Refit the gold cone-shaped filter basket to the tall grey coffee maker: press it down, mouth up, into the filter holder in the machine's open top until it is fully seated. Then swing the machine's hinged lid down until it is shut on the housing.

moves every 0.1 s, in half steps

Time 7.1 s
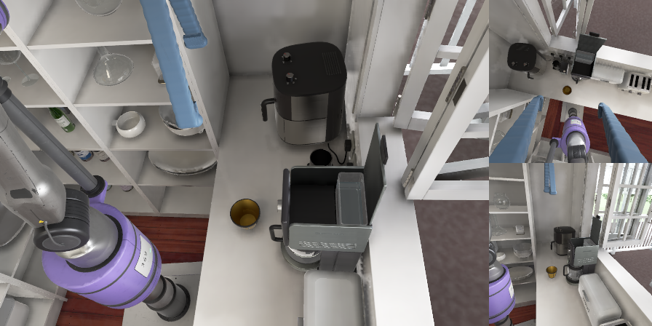C557 R457627381500600500502500400190e367577358

R497498499
R498506501
R498520501500504500496
R499542503500508500500
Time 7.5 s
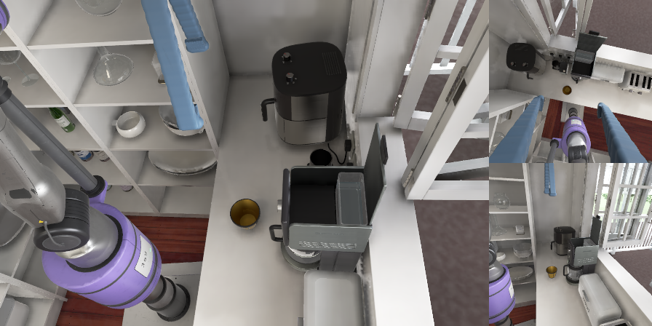C557 R456629381499600500501500400186e366577358

R499564506500510500497
R499582506500512500500
R500594507501514497496
R498600508501514497500
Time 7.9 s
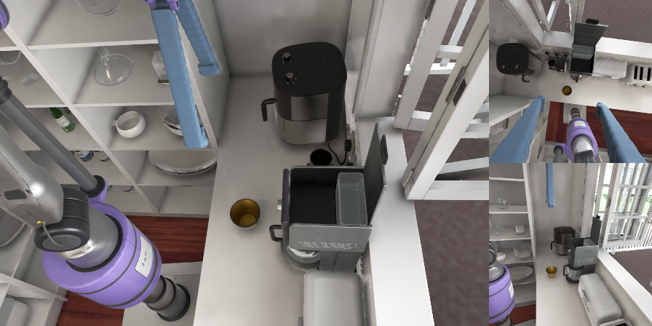C557 R457647382499600500492500400179e360576356

R497600509501514497496
R498600508501514497500
R500600507501514497497
R500600507501516497500
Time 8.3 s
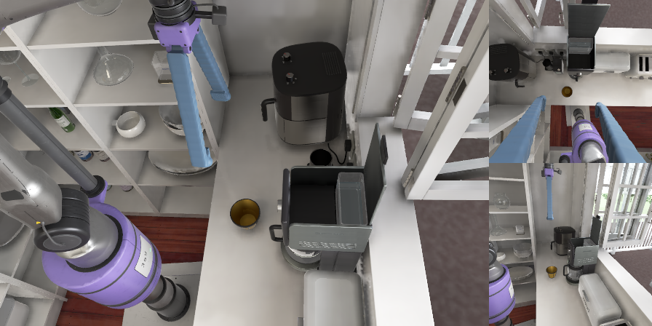C557 R457672384499600499480499402172e355575355

R500600507502516499496
R500602507502514499500
R500602507501514497497
R498600508501514497500
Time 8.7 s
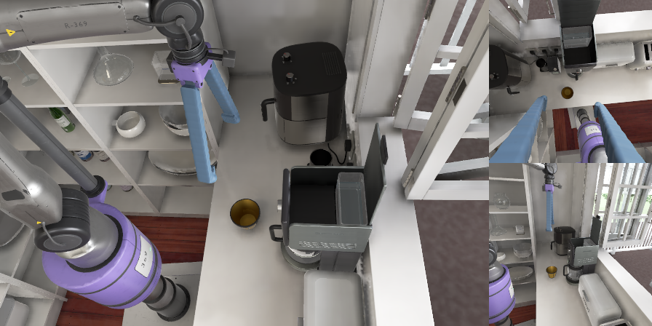C557 R457695386499600499469499405165e355575356

R498598508501516497496
R501600509501516497500
R500602507502514499497
R498602508502514499500
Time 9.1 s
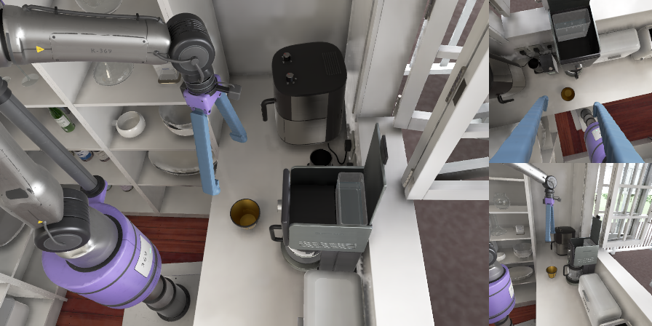C557 R457714387499600499459499409158e360576357

R500600507501514497496
R500600507501514497500
R501600509501516497497
R500602507502516499500
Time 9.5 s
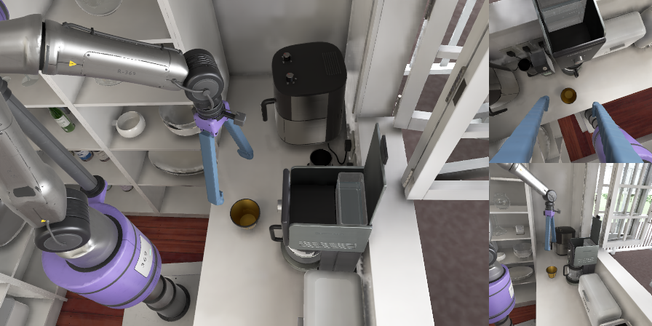C557 R458737389499600499449499414151e369578361

R500602507502514499497
R498600508501512497500
R498600508501512497497
R497600507501512497500
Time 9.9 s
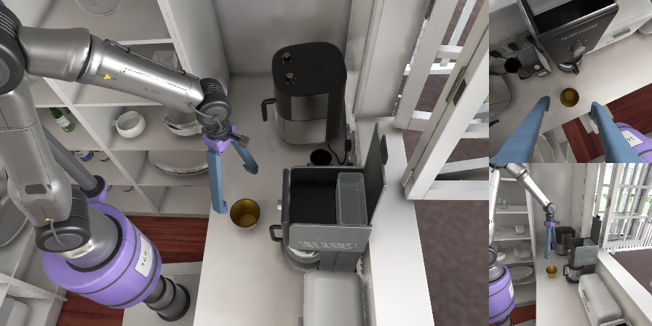C557 R458760391499600499441499419145e383582366

R499602506502512499500
R501602504502510499500
R501602504501508497500
R498594504501506497500
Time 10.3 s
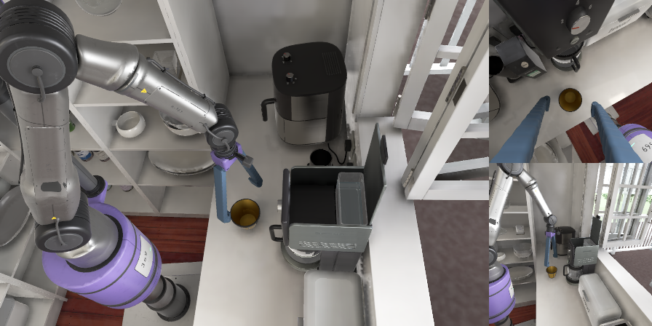C557 R458785392499600499434499425145e400589372

R497586502
R497568499502502499500
R499546498
R497522499
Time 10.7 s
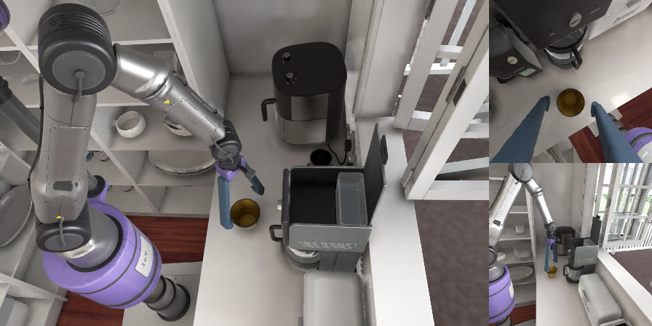C557 R458799392499600500433499425145e412596376

R496506501501500497500
hold
hold
R500498500
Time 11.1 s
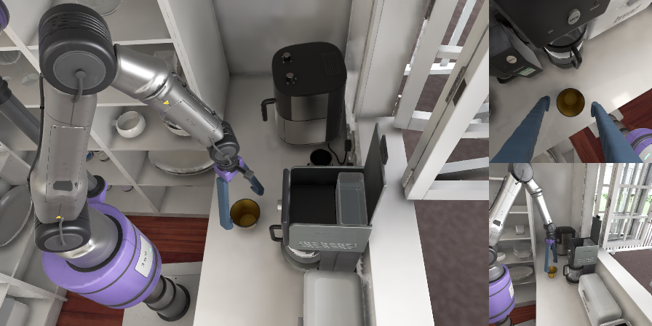C557 R458799392500600500433500425145e413596376

hold
R500496500
hold
R497496499
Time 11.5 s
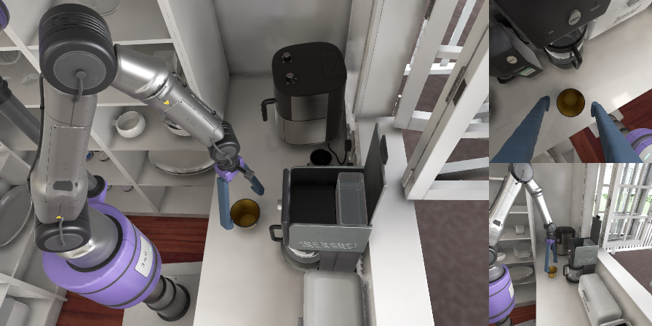C557 R458799392500600500433500425145e413597376

R497496499
hold
hold
R500512500
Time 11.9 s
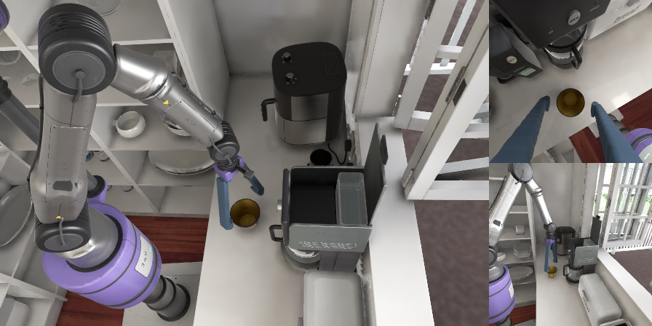C557 R458799392500600500433500425145e412596376

R501528497
R501542497
R503546498
R499540498
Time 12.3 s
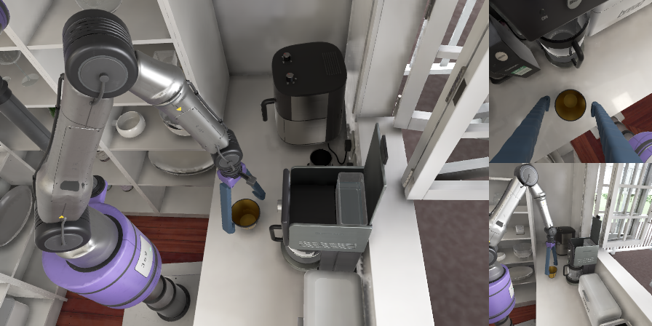C557 R458809391500600500433500425145e420602378

R499528498
R499512498
R497502499
hold
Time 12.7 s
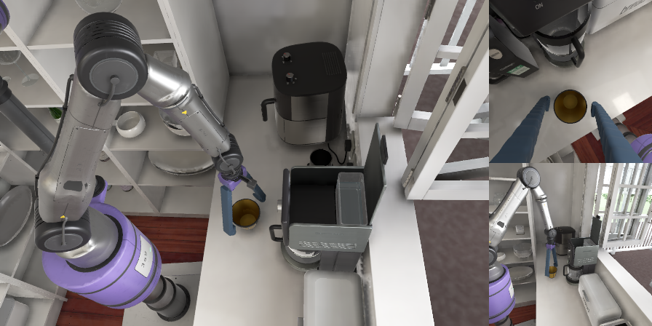C557 R458812391500600500433500425145e423604379

R498498501500500500460
R498496501500500500460
R498496501500500500460
R497496499500500500474
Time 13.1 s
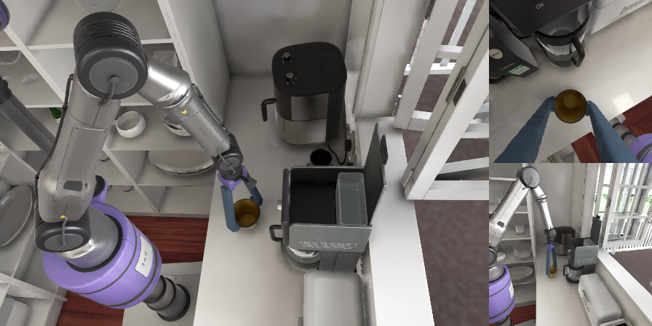C557 R458812391500600500433500425107e423604379

R499498498
hold
hold
hold
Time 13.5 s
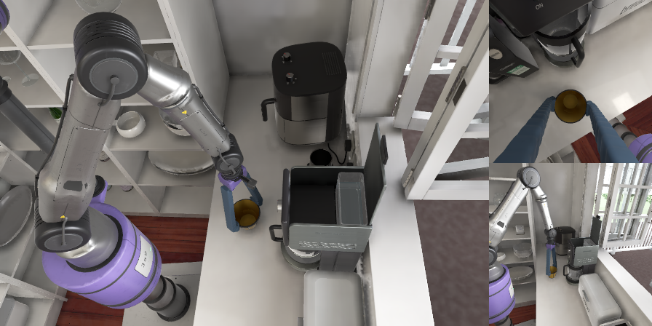C557 R458812391500600500433500425106e423604379

R498484501
R498464501
R499438498
R501416497
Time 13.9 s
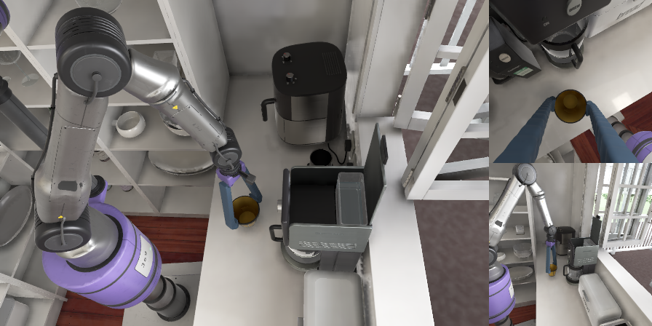C557 R459803391500600500433500425106e418600377

R503400498
R506394498
R507390496
R510390493
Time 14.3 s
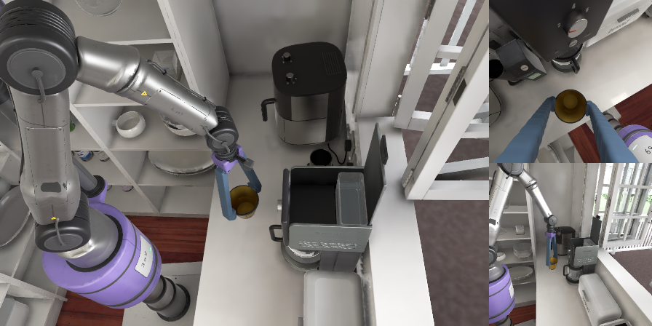C557 R460780390500600500433500425106e400589371

R510390493
R511392495
R513392494
R512392492
